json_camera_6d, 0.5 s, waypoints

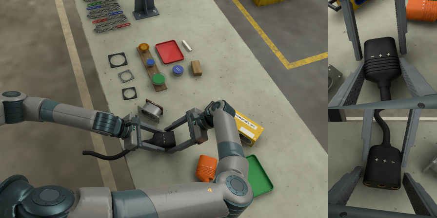R 24 126 1115, -71 44 55, -12 -84 52, 87. L -18 128 1109, 71 30 64, 12 84 -53, 69. Camera 1032, 2 -53 -84
{"right": {"position": [0.024, 0.126, 1.115], "rotation": [-0.696, -0.304, -0.651, -0.121, -0.844, 0.523], "gripper": 0.087}, "left": {"position": [-0.018, 0.128, 1.109], "rotation": [0.695, -0.453, -0.559, 0.120, 0.839, -0.531], "gripper": 0.069}}

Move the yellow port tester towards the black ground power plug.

{"right": {"position": [0.030, 0.121, 1.108], "rotation": [-0.699, -0.299, -0.649, -0.122, -0.845, 0.521], "gripper": 0.108}, "left": {"position": [-0.018, 0.127, 1.108], "rotation": [0.696, -0.452, -0.557, 0.121, 0.839, -0.530], "gripper": 0.059}}
